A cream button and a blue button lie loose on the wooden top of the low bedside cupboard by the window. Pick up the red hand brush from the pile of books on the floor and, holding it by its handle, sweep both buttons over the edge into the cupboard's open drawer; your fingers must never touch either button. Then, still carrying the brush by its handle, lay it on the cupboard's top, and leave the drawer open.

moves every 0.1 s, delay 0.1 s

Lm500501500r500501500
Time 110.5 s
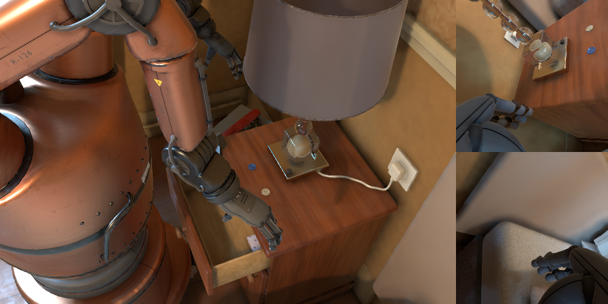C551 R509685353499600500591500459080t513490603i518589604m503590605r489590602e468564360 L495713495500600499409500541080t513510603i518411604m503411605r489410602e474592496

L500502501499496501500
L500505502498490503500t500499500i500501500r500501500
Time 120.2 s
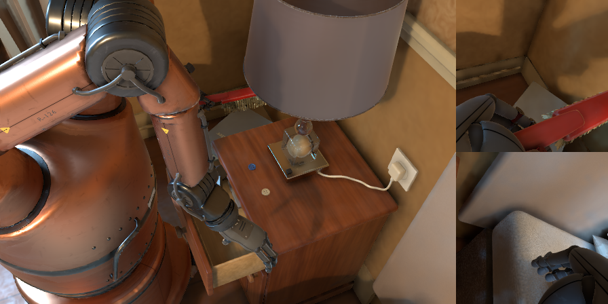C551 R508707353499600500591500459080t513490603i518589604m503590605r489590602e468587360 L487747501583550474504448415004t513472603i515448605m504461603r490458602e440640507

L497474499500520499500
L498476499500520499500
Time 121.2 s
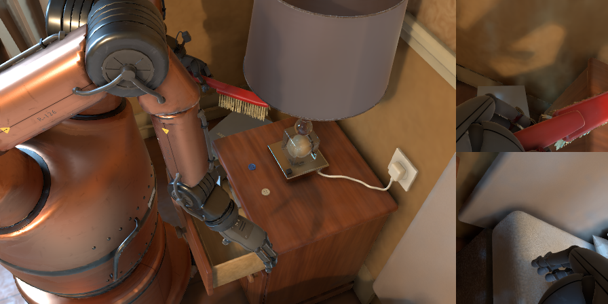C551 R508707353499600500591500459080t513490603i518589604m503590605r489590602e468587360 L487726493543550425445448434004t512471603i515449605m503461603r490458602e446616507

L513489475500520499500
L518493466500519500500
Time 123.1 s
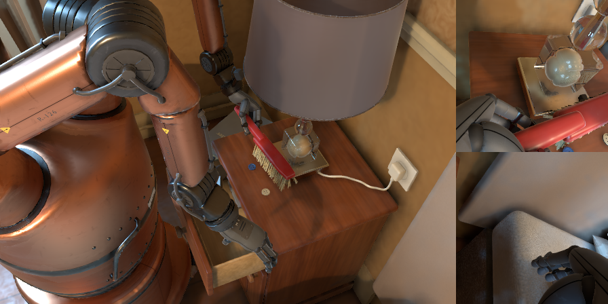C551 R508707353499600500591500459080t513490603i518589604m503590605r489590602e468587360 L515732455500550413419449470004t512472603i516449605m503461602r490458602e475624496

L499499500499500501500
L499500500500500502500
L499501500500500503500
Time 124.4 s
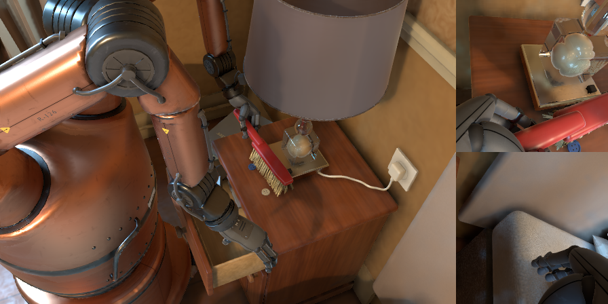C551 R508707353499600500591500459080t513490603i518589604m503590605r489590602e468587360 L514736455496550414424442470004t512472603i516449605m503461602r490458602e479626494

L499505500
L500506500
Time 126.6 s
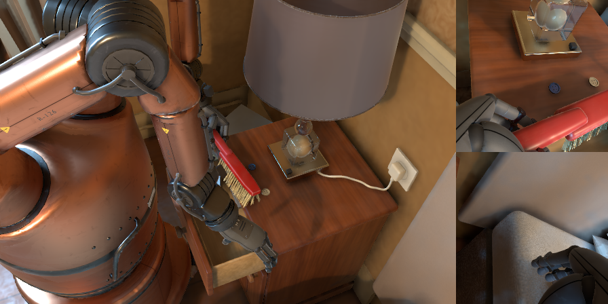C551 R508707353499600500591500459080t513490603i518589604m503590605r489590602e468587360 L490737445495552415425442468001t511471603i517452605m503463602r490460602e465628502

L489499495
hold
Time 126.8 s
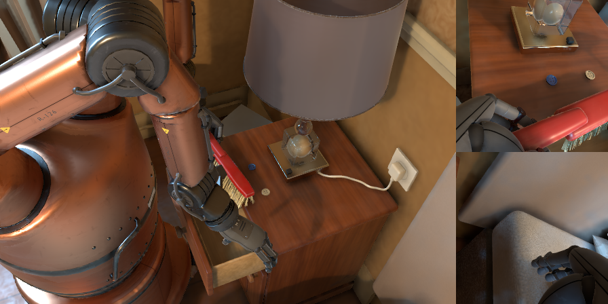C551 R508707353499600500591500459080t513490603i518589604m503590605r489590602e468586360 L487737444495552415425442468001t511471603i517452605m503463602r490460602e464628502

hold
L499499500
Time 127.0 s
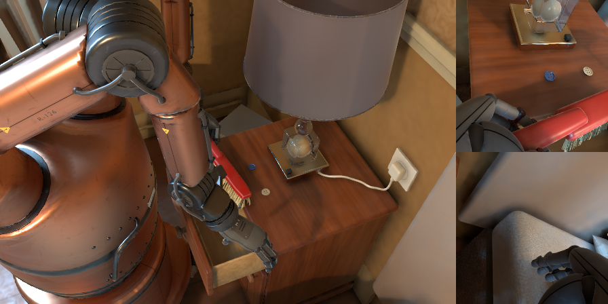C551 R508707353499600500591500459080t513490603i518589604m503590605r489590602e468587360 L486737444495552415425442469001t511471603i517452605m503463602r490460602e464628502

hold
L501498501500501499500t503488496
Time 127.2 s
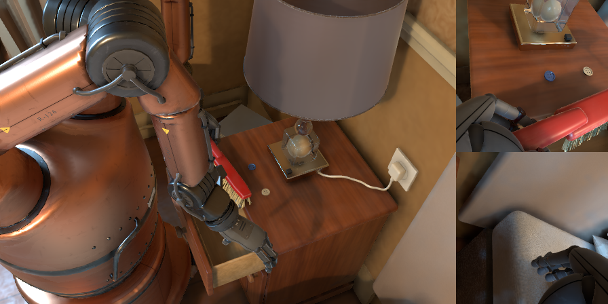C551 R508707353499600500591500459080t513490603i518589604m503590605r489590602e468587360 L486737444495552415425442469001t511471603i517452605m503463602r490460602e463628502

L505496501502502497500
L510493503504504495500
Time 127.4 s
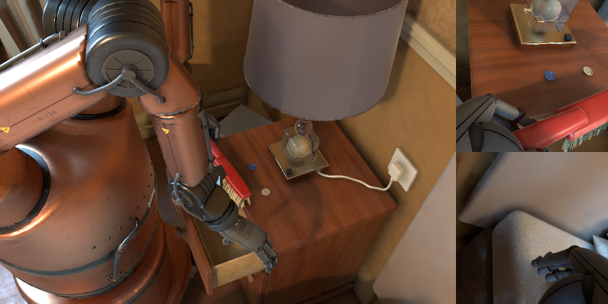C551 R508707353499600500591500459080t513490603i518589604m503590605r489590602e468586360 L486737444495553415424443469001t511471603i517452605m503463602r490460602e464628502

L516490505505506493500
L523491507505506493500
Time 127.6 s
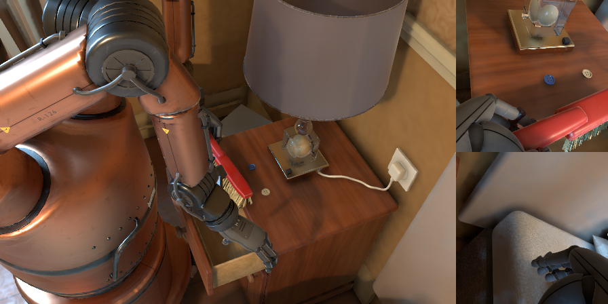C551 R508707353499600500591500459080t513490603i518589604m503590605r489590602e468586360 L489735445494556418421447469001t512471603i517452605m503463602r490460602e466625502

L530494510503505495500
L535496513502504497500
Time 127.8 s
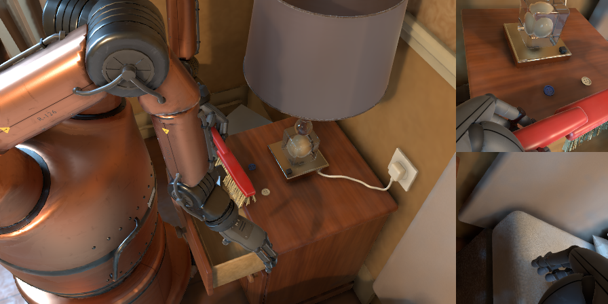C551 R508707353499600500591500459080t513490603i518589604m503590605r489590602e468586360 L494734447493560420417452471001t512471603i517452605m503463602r490460602e468623500

L535499514500504498500
L535500514499503499500
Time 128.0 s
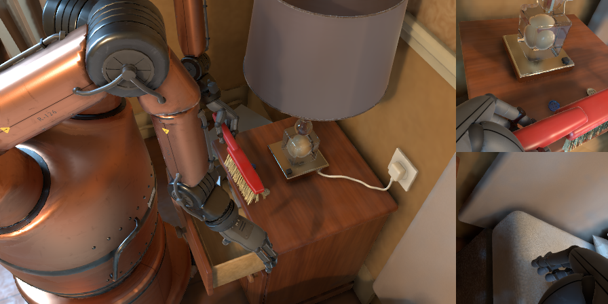C551 R508707353499600500591500459080t513490603i518589604m503590605r489590602e468586360 L502733450492561421416453473001t512471603i517452605m503463602r490460602e471623499

L531501513
L527501510
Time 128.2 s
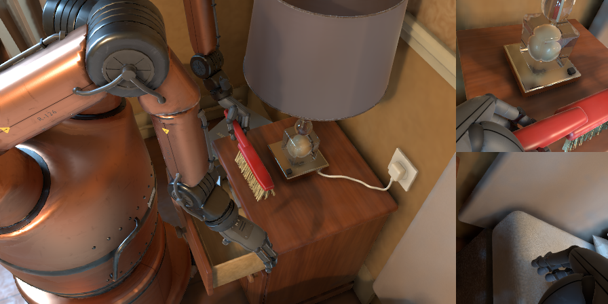C551 R508707353499600500591500459080t513490603i518589604m503590605r489590602e468586360 L509734453490560421415453475001t512471603i517452605m503463602r490460602e475622496

L520501508500500500500
L513500505
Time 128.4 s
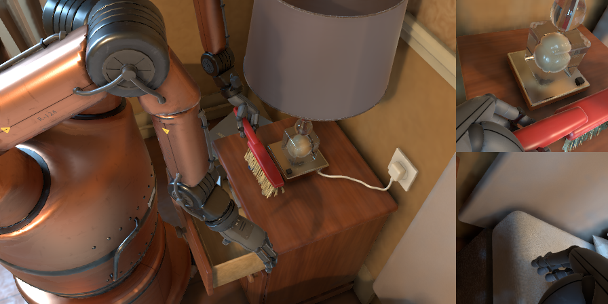C551 R509707353499600500591500459080t513490603i518589604m503590605r489590602e468586360 L514734455490560421415453475001t512471603i517452605m503463602r490460602e479623494

L506500503
hold
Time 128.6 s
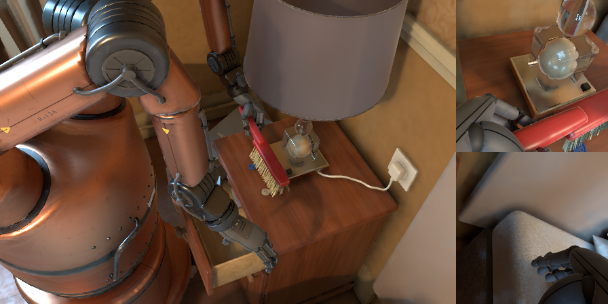C551 R509707353499600500591500459080t513490603i518589604m503590605r489590602e468586360 L517735456490561421415453475001t512471603i517452605m503463602r490460602e480623493

L500499500
hold
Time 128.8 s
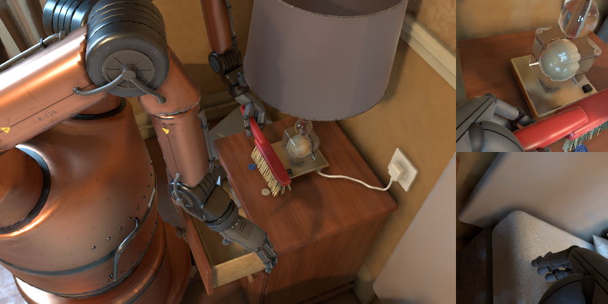C551 R508707353499600500591500459080t513490603i518589604m503590605r489590602e468586360 L517735456490561421415453475001t512471603i517452605m503463602r490460602e480623493

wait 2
L500501500499500499500
L501503501
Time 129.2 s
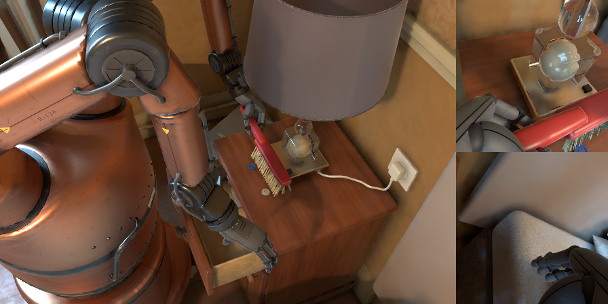C551 R508707353499600500591500459080t513490603i518589604m503590605r489590602e468586360 L517735456490561421415453475001t512471603i517452605m503463602r490460602e480623493

L501504501
L501504500
